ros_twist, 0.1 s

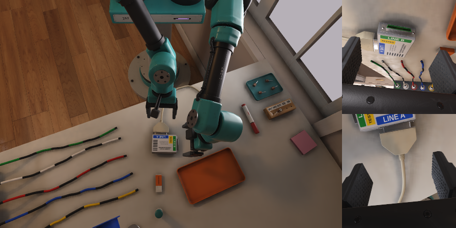R 706 8 95, 39 -3 -92, -6 -100 1, 82. L 811 103 87, -2 -44 -90, 100 -4 -1, 93. Camera 996 6 821, -36 5 -93, 3 100 4

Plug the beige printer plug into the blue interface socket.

right_twist: {linear: {x: -0.037, y: 0.003, z: 0.054}, angular: {x: 0.00, y: 0.00, z: 0.00}}
right_gripper: {position: 0.094}
left_twist: {linear: {x: 0.001, y: 0.037, z: 0.053}, angular: {x: 0.00, y: 0.00, z: 0.00}}
left_gripper: {position: 0.094}
